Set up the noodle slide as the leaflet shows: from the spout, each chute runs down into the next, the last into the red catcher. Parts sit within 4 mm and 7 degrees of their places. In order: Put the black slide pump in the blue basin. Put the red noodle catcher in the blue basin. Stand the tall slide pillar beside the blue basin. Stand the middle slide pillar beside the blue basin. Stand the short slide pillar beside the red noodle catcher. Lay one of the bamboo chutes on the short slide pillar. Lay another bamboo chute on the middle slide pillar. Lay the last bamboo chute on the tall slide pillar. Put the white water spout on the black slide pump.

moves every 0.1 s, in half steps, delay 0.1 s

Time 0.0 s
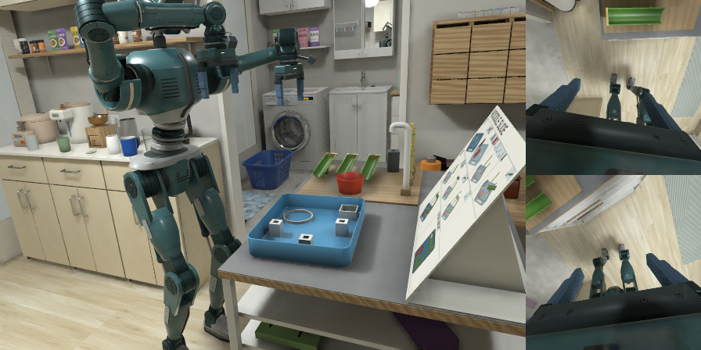C518 R472530538500600499436500424110e403476507 L526547598500600500436500423110e529504672

hold
B502499499
B508495497
B516489495
B524484493
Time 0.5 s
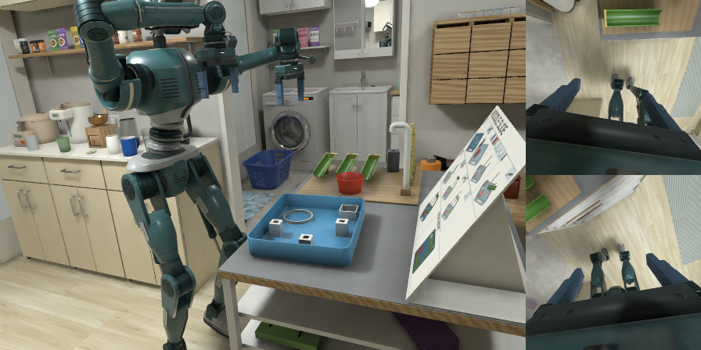C518 R472530535500600499435500424110e403476504 L526547594500600500436500423110e531504668

B532479490
B538474487
B543470486
B548468484
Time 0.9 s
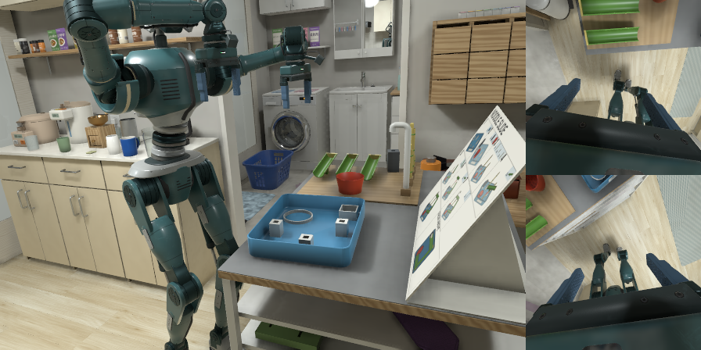C518 R474530514500600499432500426110e404476486 L531547571500600500433500426110e538504645

B552465483
B554463482
B556462482
B556462481
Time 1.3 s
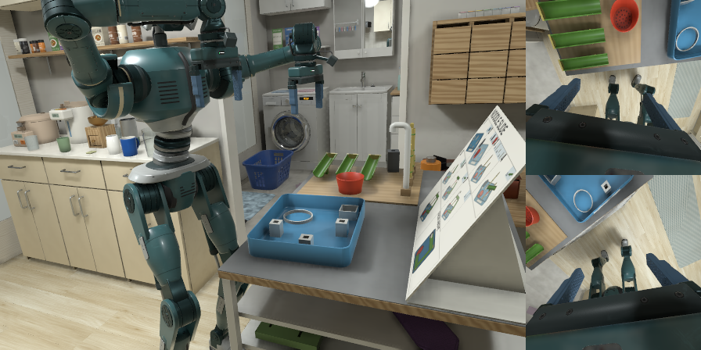C518 R476530483500600499428500430110e404476459 L535547538500600500429500429110e546504611

B555463482
B553464483
B550466484
B544469485
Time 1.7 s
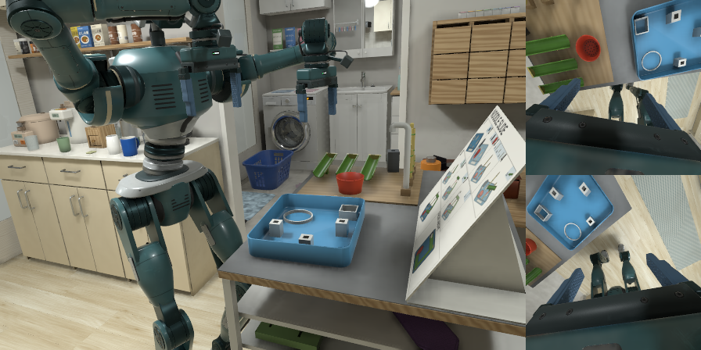C518 R476530450500600500425500434110e403476433 L538547501500600500425500434110e553504578

B540473486
B534477489
B527482491
B519487494
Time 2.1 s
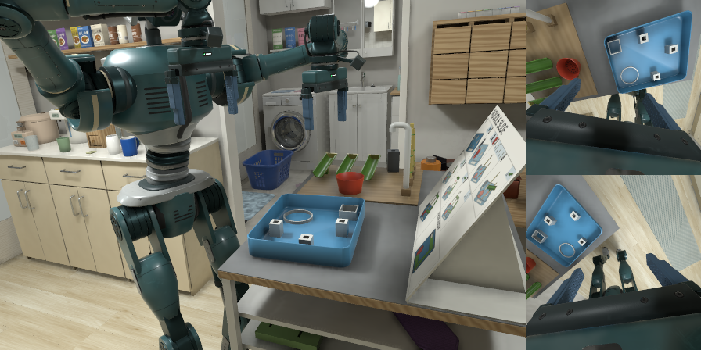C518 R475531432500600500422500437110e401476416 L539547481500600500423500436110e556504555

B511493496
B504497498
hold
hold
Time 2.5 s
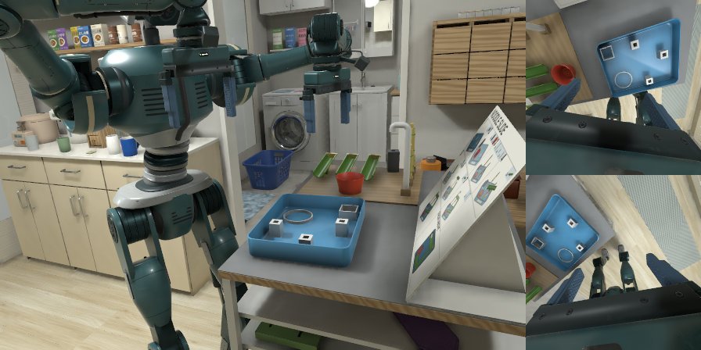C518 R474530430500600499422500437110e401477413 L539547478500600500423500436110e557504551

hold
hold
E504501
E522507
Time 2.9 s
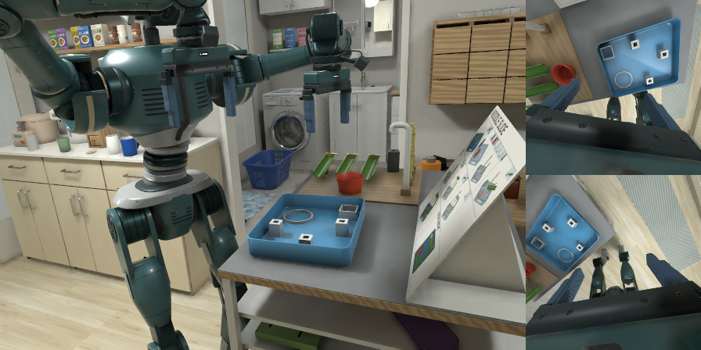C518 R474530430500600499422500437110e401476413 L539547478500600500423500436110e557504551

E547515
E564520
E559519
E539513
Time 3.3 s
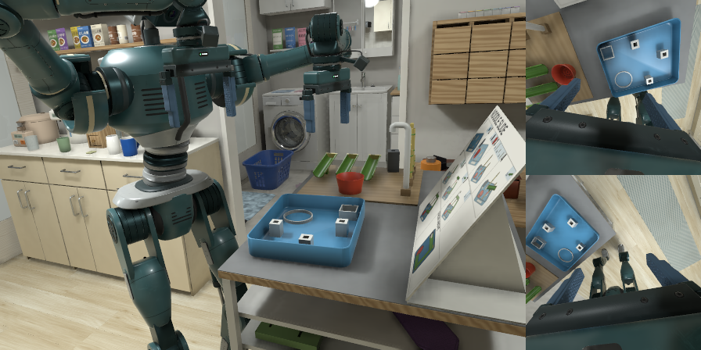C518 R474530430500600499422500437110e401476413 L539547478500600500423500436110e557504551

hold
hold
hold
hold
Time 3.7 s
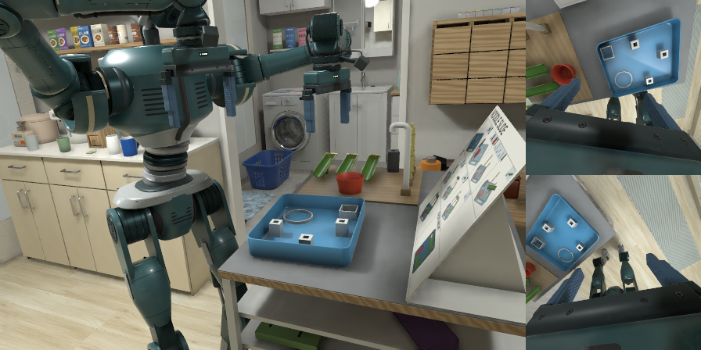C518 R474530430500600499422500437110e401476413 L539547478500600500423500436110e557504551

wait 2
R488500492 L509498511500498500460
R471500484 L521498528500494500460
R451500473 L538506551500488500460
R437500466 L553518571500484500460
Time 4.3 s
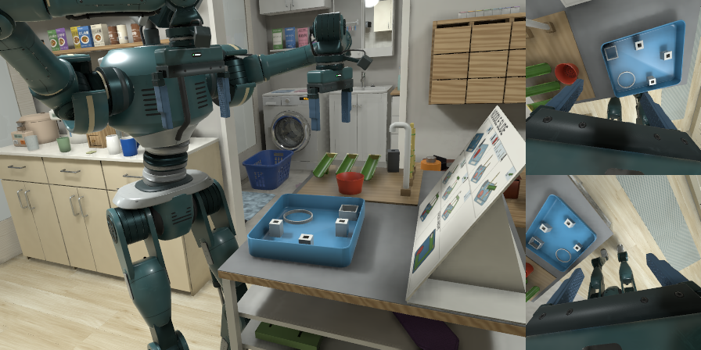C518 R469530427500600500422500437110e395478411 L544547484500600500426500433091e557506557

R430500460e426516491 L561526580500482500465
R429500457e424518496 L565530585502480499500
R427500458e425522498 L565532585502480499500
R427500458e428528499 L565534585502480499500
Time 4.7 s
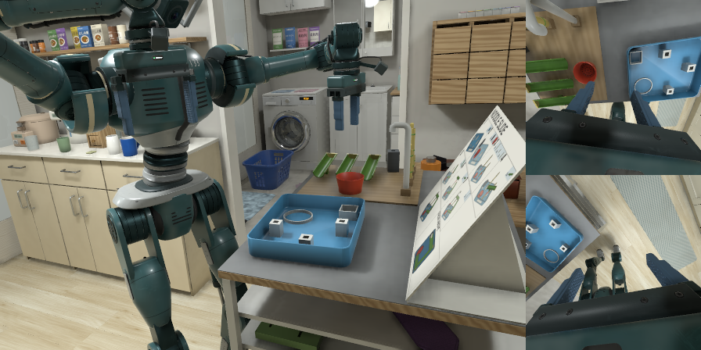C518 R451530417501600500422500437110e378483410 L559554504500600500438500422056e553512576

R428498459e429528502 L564532583502480499500
R428500459e431532506 L565532585500480500500
R429500457e434534509 L566532587500480500500
R432500460e441534510 L566534587502482499500
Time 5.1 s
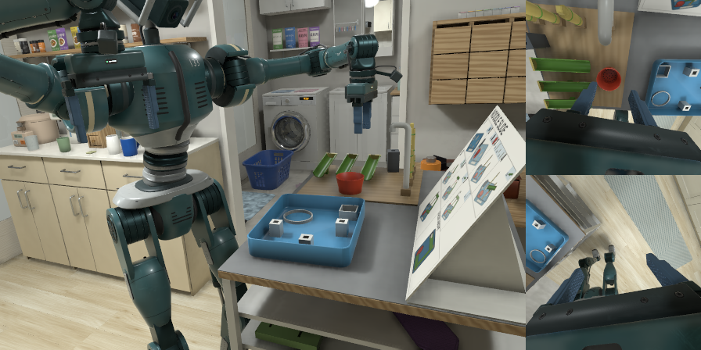C518 R436530408501600500422501437110e363489412 L574562522499600500450499414056e547516590

R447500468e456524510 L565532585502482499500
R465500480 L564532583501480497500
R483500490 L565534585501480497500
L565534585500480500500
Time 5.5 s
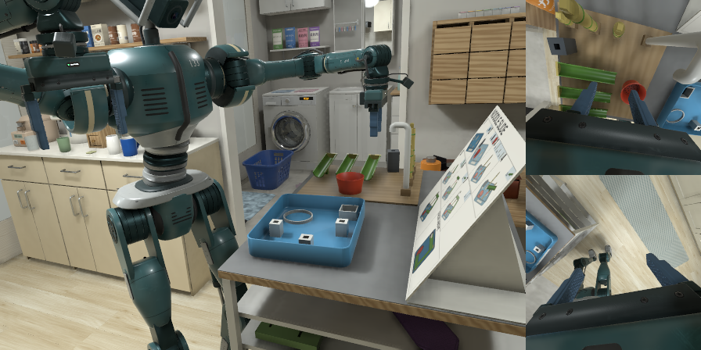C518 R429530405500600500422500437110e356494413 L588569539500600500462500407056e542518598

L565534585500480500500
R500500500 L564536583502480499500
L558542579502482499500
L552546569501484497500
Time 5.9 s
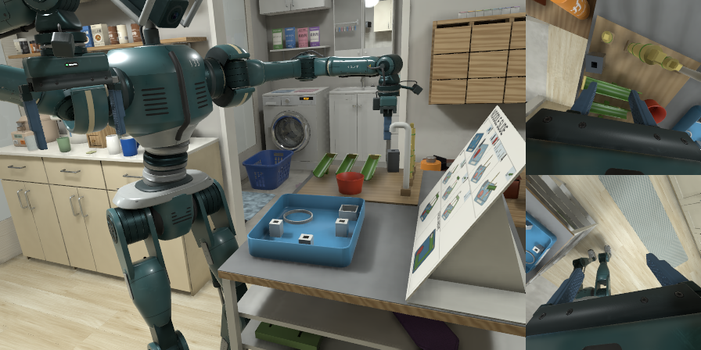C518 R429530405500600500422500437110e356494413 L600576554499600500475500403056e540519600

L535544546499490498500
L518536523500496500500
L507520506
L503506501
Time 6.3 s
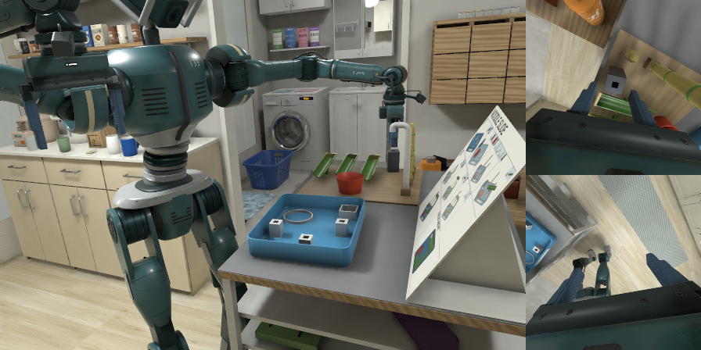C518 R429530405500600500422500437110e356494413 L605584561499600500479500402056e541519599

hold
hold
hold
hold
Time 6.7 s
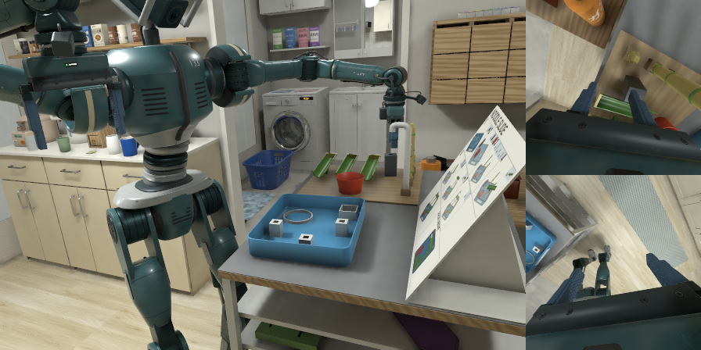C518 R429530405500600500422500437110e356494413 L605583561500600500479500402056e541519599

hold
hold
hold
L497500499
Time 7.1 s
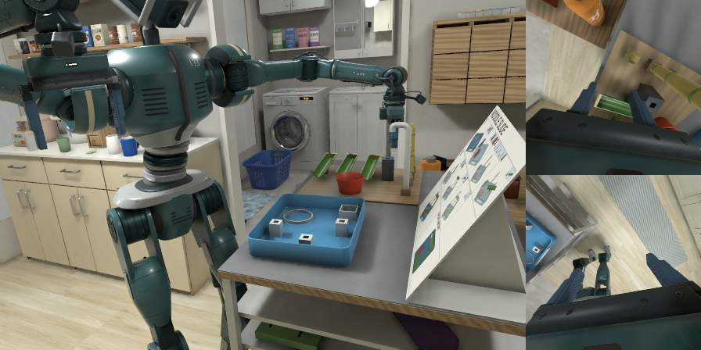C518 R429530405500600500422500437110e356494413 L605583561500600500479500402056e541519599

L489492496
L480486494
L467486488
L459492485499502498500
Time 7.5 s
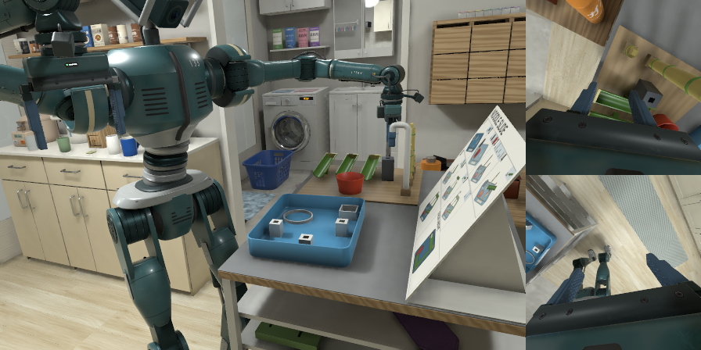C518 R429530405500600500422500437110e356494413 L601581560500600500479500402056e539519602

L458496483e480508520
L463500481500502500500e487508510
L470502467501504502500e499502498
L477500453e509498490
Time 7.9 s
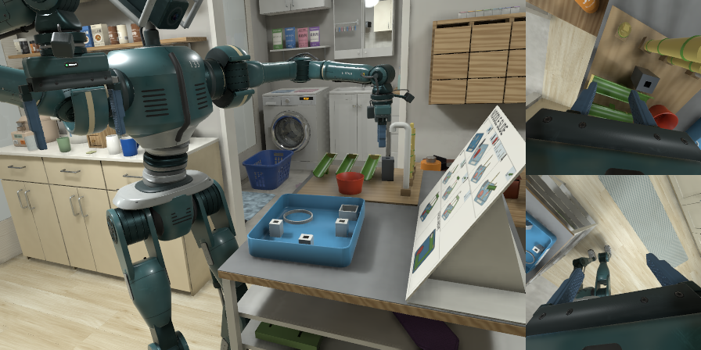C518 R429530405500600500422500437110e356494413 L593581555500600500477500403056e536520604

L490500452500502500500
L502502460500502500500
L512504458
L516508456498502501500
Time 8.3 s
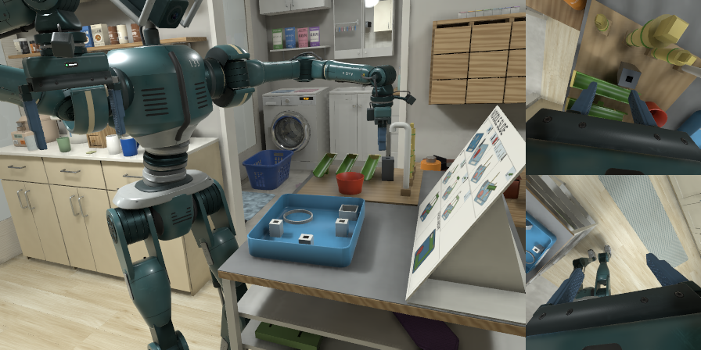C518 R429530405500600500422500437110e356494413 L593581545501600500476500403056e540519600

L515514463500504500500
L511516476
R500500500 L506512489
hold
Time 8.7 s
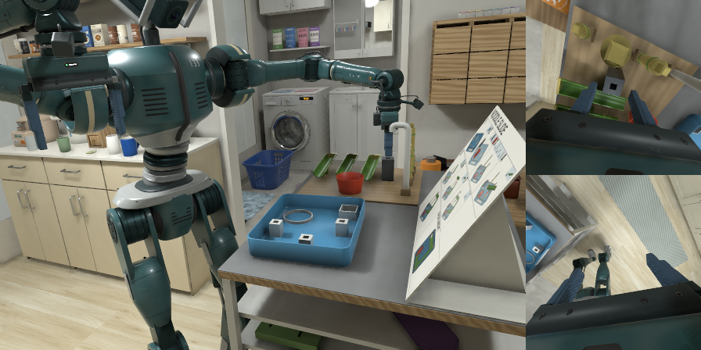C518 R429530405500600500422500437110e356494413 L595584540500600501474501403056e544519595

L500500500
hold
L500502500
L500510500498500501500
L499520503
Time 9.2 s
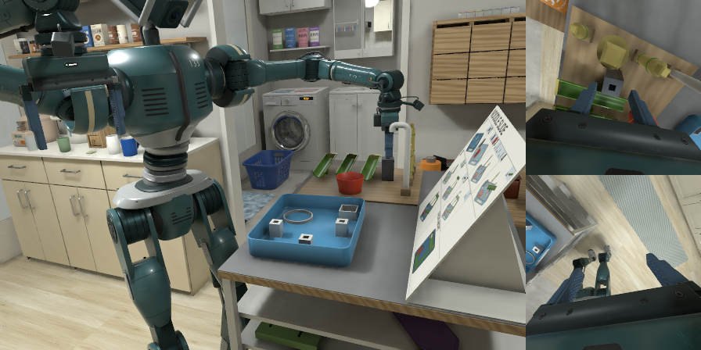C518 R429530405500600500422500437110e356494413 L595585540500600500474500403056e544519595

L499532503498500501500
L499542503
L498536501
L500524500
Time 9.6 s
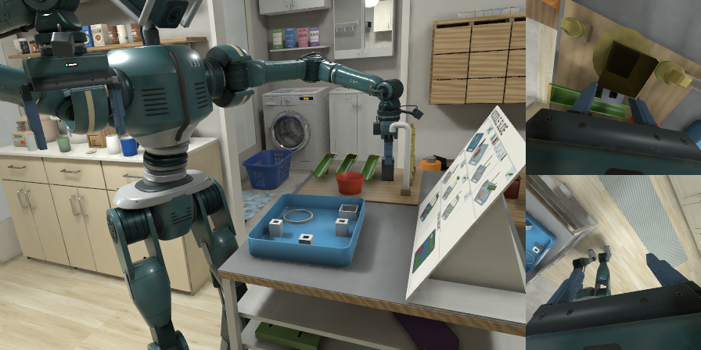C518 R429530405500600500422500437110e356494413 L595593540500600499474499403056e545520594

hold
hold
hold
L500500500499500498460
L500500500499500498460
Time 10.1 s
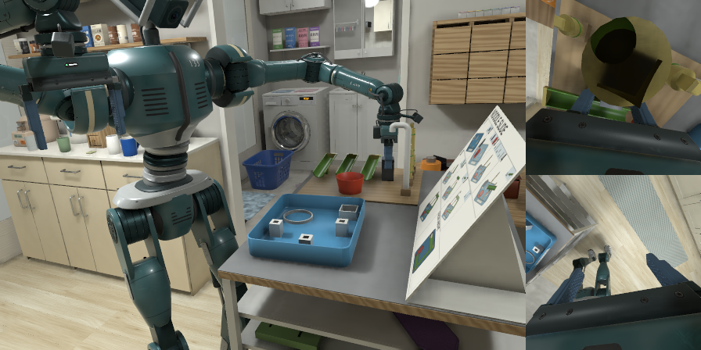C518 R429530405500600500422500437110e356494413 L595594540500600499474499403056e545520594

L500500500500500500460
L500500500501500502460
L499500498500500500463
hold
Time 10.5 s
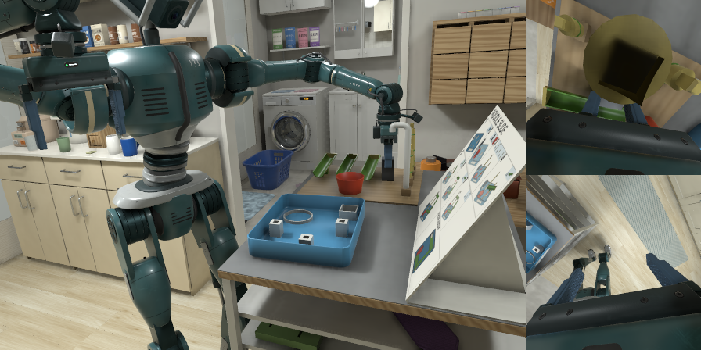C518 R429530405500600500422500437110e356494413 L595594540500600499474499403036e545520594

hold
hold
L500492500
L500482500
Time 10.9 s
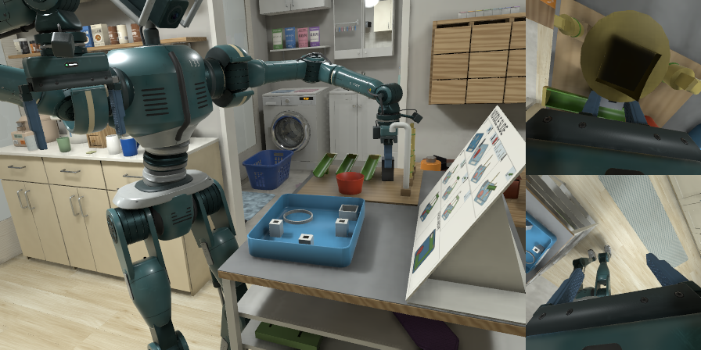C518 R429530405500600500422500437110e356494413 L595593540501600499474499403035e545520594

L499464498
L497448493
L486428478
L474418459
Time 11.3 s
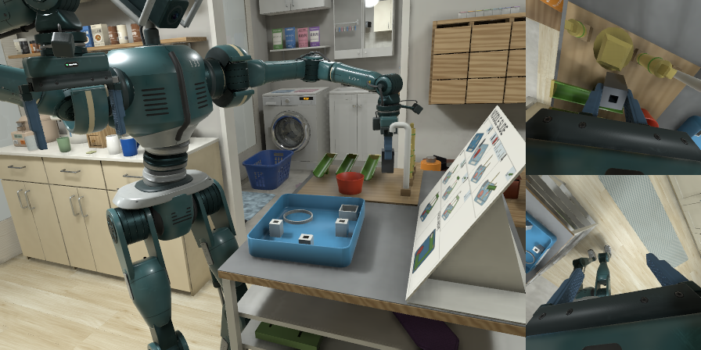C518 R429530405500600500422500437110e356494413 L592580537501600499474499403035e544519595

L464428442501502502500
L458450433501504502500
L465472443
L473484457500502500500
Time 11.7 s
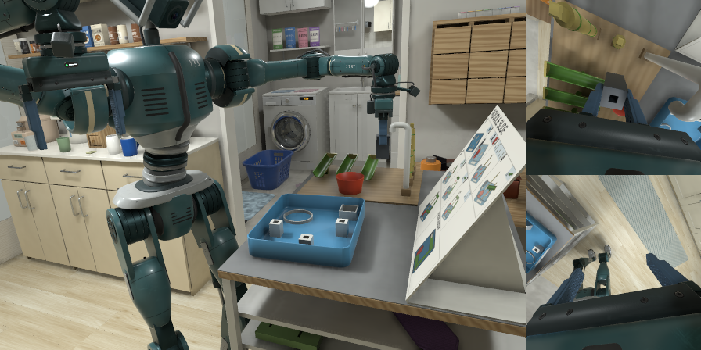C518 R429530405500600500422500437110e356494413 L585571526500600500472500404035e546518591

L471488458
Re502500499 L464488446498502501500e515488474
L453488427500504500500e522484460
L445486413500504500500e527486447
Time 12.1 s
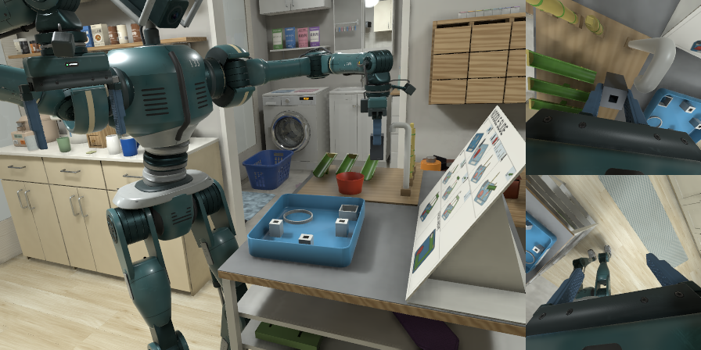C518 R429530405500600500422500437110e356494413 L577568514501600499471499404035e550516585

L439490409501504502500e528486438
L440492413498504501500
L450494426498504501500
L459498441500504500500
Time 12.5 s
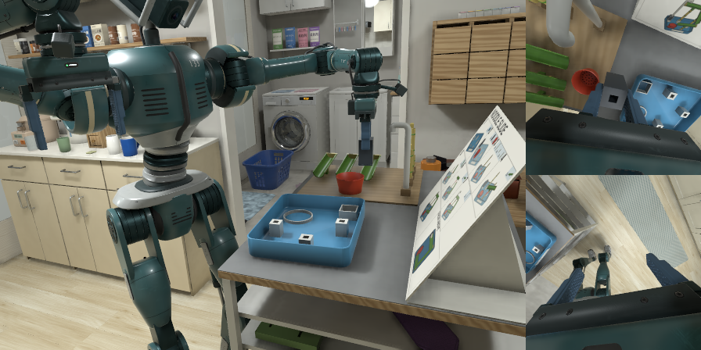C518 R429530405500600500422500437110e356494413 L563566495500600500468500405035e555513572

L469502454
L474504459500502500500
L464514448498502501500
L456530434498504501500
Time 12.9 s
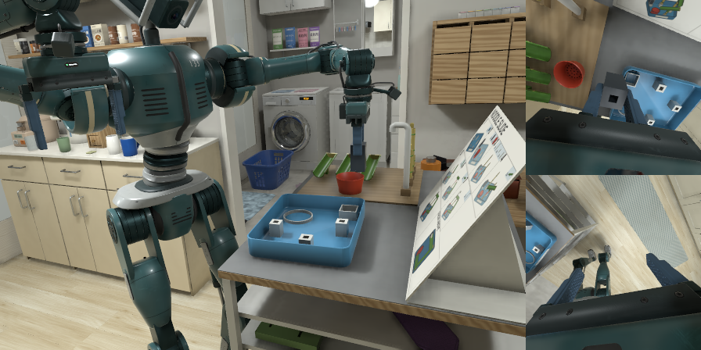C518 R429530405500600500422500437110e356494413 L557568486500600500466500406035e557513562

L459556440
L470572456500502500500e505514450
L484564479e502518471
L494546492e501516487
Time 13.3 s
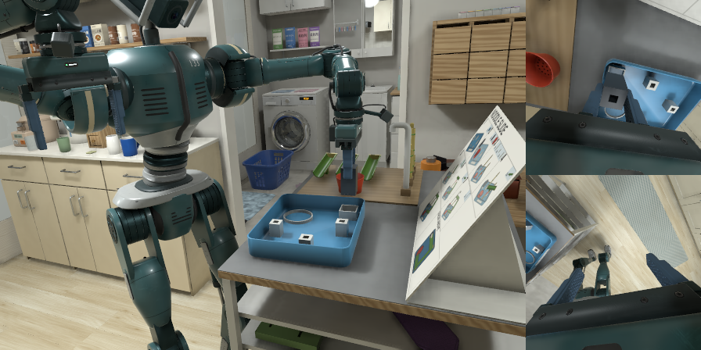C518 R429530405500600500422500437110e356493413 L551581476501600500464500407035e558516551

L499524498
hold
hold
hold
hold
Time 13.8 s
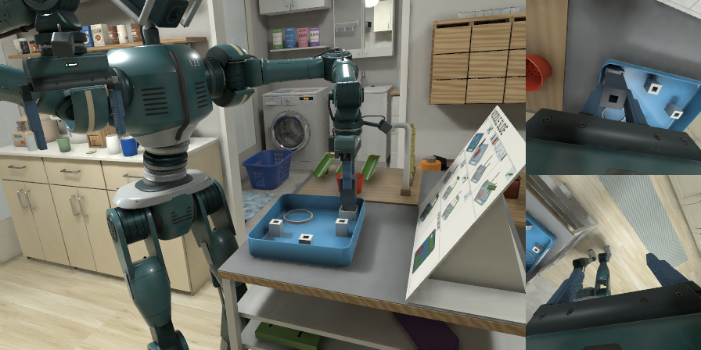C518 R429530405500600500422500437110e356494413 L551584476500600500465500406035e558517550

L500506500
L500510500
L500512500
L500512500
hold
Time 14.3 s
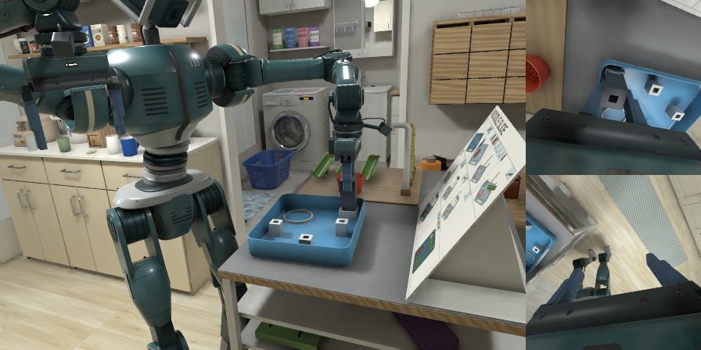C518 R429530405500600500422500437110e356494413 L551586476500600500465500406035e558518550

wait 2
L500500500
hold
L500504500
L499508498
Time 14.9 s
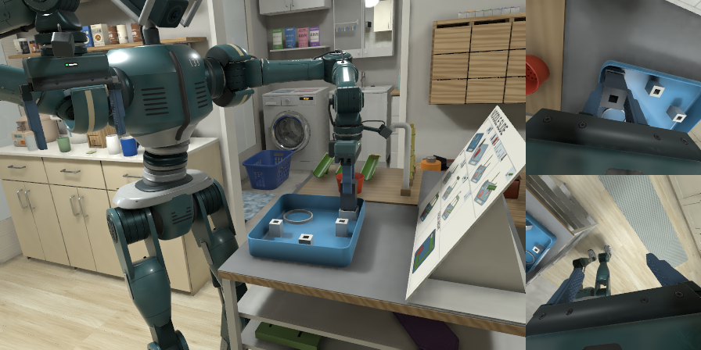C518 R429530405500600500422500437110e356494413 L551587476500600500465500406035e558518550

L499510498
L500510500
L500510500
L500510500
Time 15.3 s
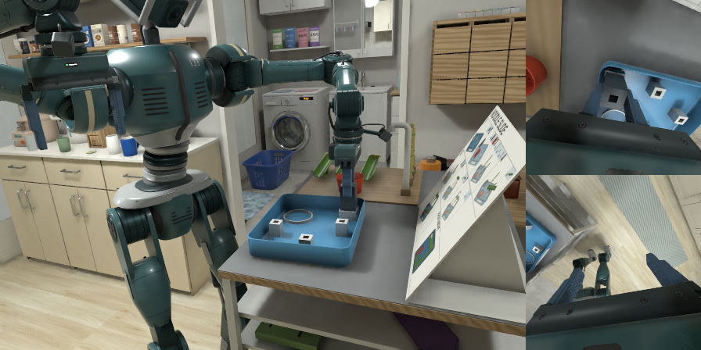C518 R429530405500600500422500437110e356494413 L551590476501600500465500406035e558519550

L500510500
L500510500
L500510500
L500510500
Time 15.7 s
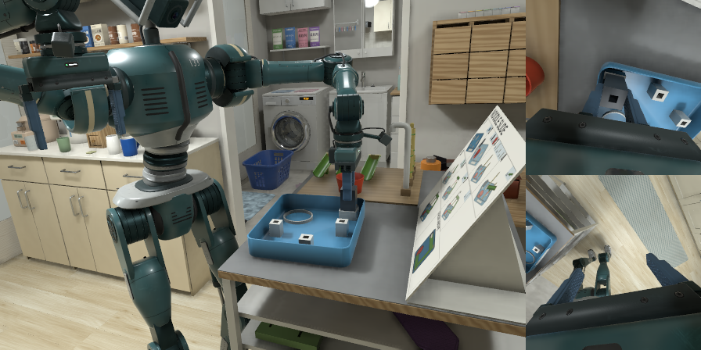C518 R429530405500600500422500437110e356494413 L551592476501600500465500406035e558520549

L500510500
L500510500
L500506500
L500502500
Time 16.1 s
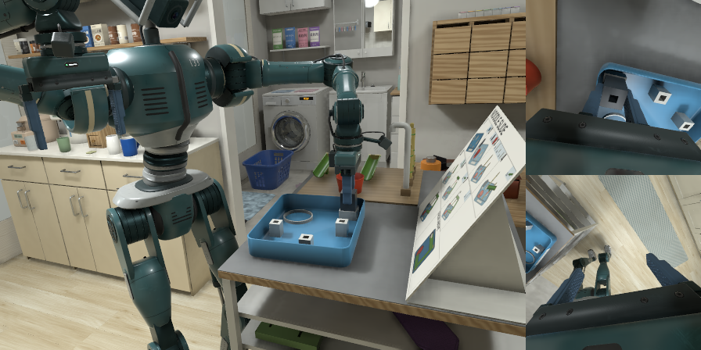C518 R429530405500600500422500437110e356494413 L551593476501600500465500406035e558521549

hold
hold
L500502500501500502511
hold
L500502500
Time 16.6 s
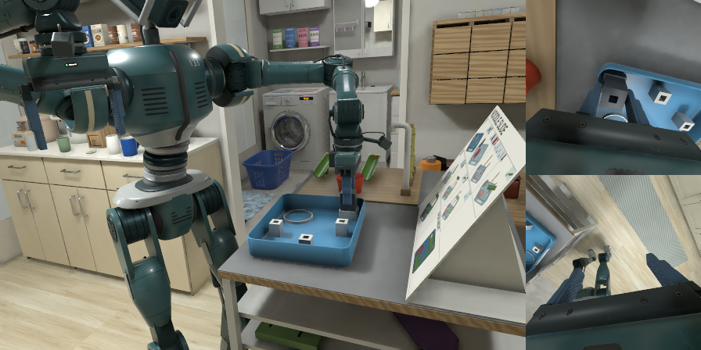C518 R429530405500600500422500437110e356494413 L551594476500600500465500406046e558521549

hold
L500494500
L500486500
L500474500
L500464500
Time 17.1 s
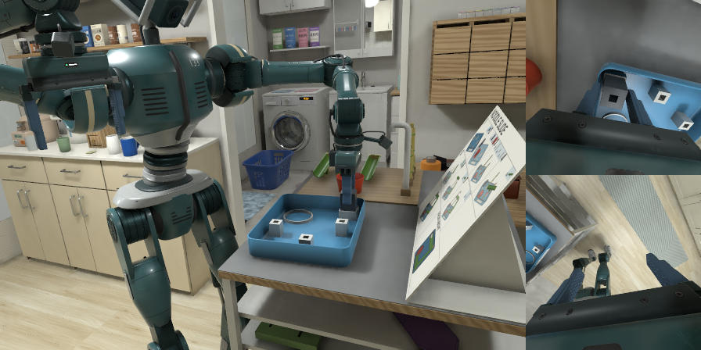C518 R429530405500600500422500437110e356494413 L551591476500600500465500406046e558520549

L503464507500496500500
L507472521500490500500
L509484542500482500500
L512490558500474500500
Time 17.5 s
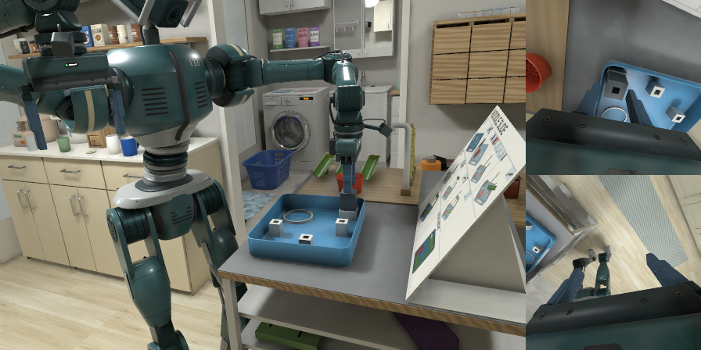C518 R429530405500600500422500437110e356494413 L551585479500600500469500405046e558518555

L515494570500468500540
L517496573500466500540
L517498575500464500540
L517500575502464499540
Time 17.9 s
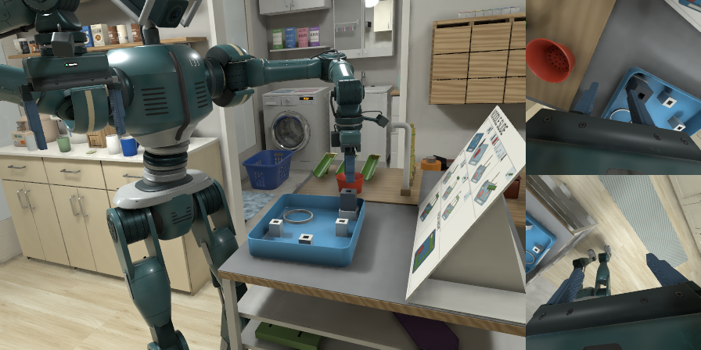C518 R429530405500600500422500437110e356494413 L555584496500600499496499400065e555518571

L515500574503466501540
L515500574501466502532
L516502572500466500500
L516506567500468500500
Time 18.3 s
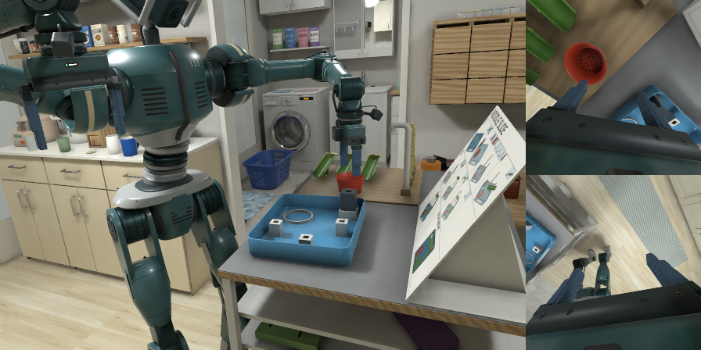C518 R429530405500600500422500437110e356494413 L559584510500600499519500402097e549519586

L513510555502474499500
L508514538502482499500
L504512520500492500500
L501508508
